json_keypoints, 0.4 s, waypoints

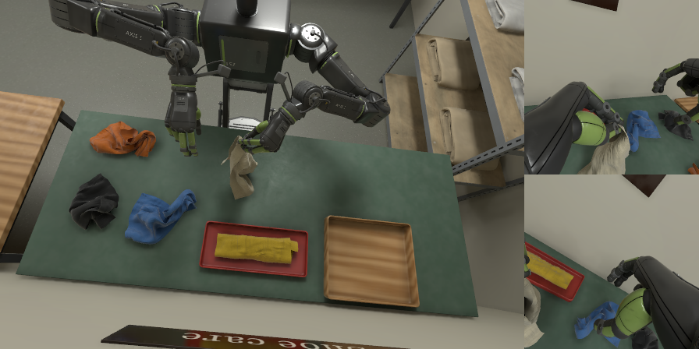R 470 -93 365, 24 8 -97, 97 -1 24, 62, tips 15 8 124, 24 85 125, 7 86 125, -10 41 66, -21 39 59. L 450 40 351, 9 -77 -63, -99 1 -14, 0, tips 16 -41 125, 25 -46 124, 6 -50 127, -10 -43 56, -22 -42 51. Base. Camera 777 70 1005, -34 5 -94, -9 99 8
{"right": {"points": [440.6, -103.3, 481.3, 429.9, -92.8, 355.3, 509.8, -94.0, 375.4], "thumb": [15.1, 8.0, 124.4], "index": [23.6, 85.4, 125.3], "middle": [6.7, 85.6, 124.9], "ring": [-9.7, 40.5, 66.2], "little": [-21.2, 39.2, 59.4]}, "left": {"points": [439.5, 133.1, 426.5, 440.0, 40.5, 349.6, 459.8, 40.4, 352.4], "thumb": [15.7, -41.3, 124.7], "index": [24.6, -46.3, 124.4], "middle": [6.1, -50.2, 126.7], "ring": [-9.8, -42.5, 55.8], "little": [-21.9, -41.6, 51.0]}, "base": [0.0, 0.0, 0.000]}

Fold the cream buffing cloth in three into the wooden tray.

{"right": {"points": [441.8, -118.7, 478.9, 429.6, -100.9, 353.8, 510.1, -101.9, 373.2], "thumb": [15.2, 8.2, 124.5], "index": [23.5, 85.2, 125.3], "middle": [6.8, 85.6, 124.8], "ring": [-9.8, 40.7, 65.6], "little": [-21.0, 39.3, 59.6]}, "left": {"points": [437.2, 134.9, 438.3, 440.3, 46.0, 357.2, 460.3, 46.0, 360.5], "thumb": [20.8, -82.0, 100.7], "index": [16.3, -29.2, 115.3], "middle": [3.4, -29.3, 112.5], "ring": [-9.7, -41.9, 56.3], "little": [-21.3, -41.1, 51.4]}, "base": [-0.1, 0.2, 0.000]}
